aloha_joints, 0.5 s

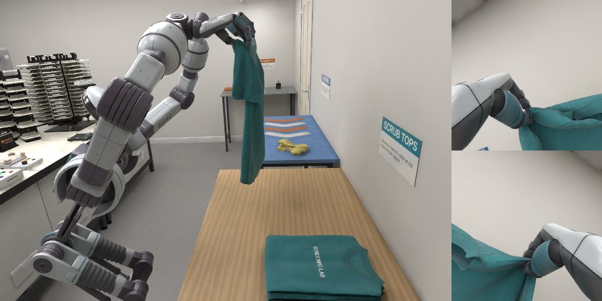R joints -1 147 91 96 60 -87 75, 725 -85 746, 71 -3 -70, 68 -23 70, 0, tips 21 47 155, 29 65 156, 6 63 154. L joints 152 41 -51 82 63 -75 34, 797 238 778, 67 -24 -70, -71 5 -70, 0, tips 20 -45 155, 29 -65 155, 3 -63 155. Torso joints 280. Base. Camera 553 -1234 763, 6 94 -35, 99 -9 -7
[2.660, 0.721, -0.889, 1.437, 1.107, -1.316, 0.587, 0.00, 0.020, -0.045, 0.155, 0.029, -0.065, 0.155, 0.003, -0.063, 0.155, -0.009, 2.558, 1.586, 1.671, 1.053, -1.513, 1.310, 0.00, 0.021, 0.047, 0.155, 0.029, 0.065, 0.156, 0.006, 0.063, 0.154, 0.280, 0.000, 0.000, 0.000]

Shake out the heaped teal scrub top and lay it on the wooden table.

[2.641, 0.737, -0.901, 1.459, 1.108, -1.300, 0.600, 0.00, 0.026, -0.087, 0.136, 0.029, -0.040, 0.143, 0.007, -0.049, 0.148, -0.021, 2.550, 1.575, 1.693, 1.047, -1.510, 1.328, 0.00, 0.026, 0.088, 0.136, 0.028, 0.037, 0.143, 0.006, 0.053, 0.148, 0.290, 0.000, 0.000, 0.000]
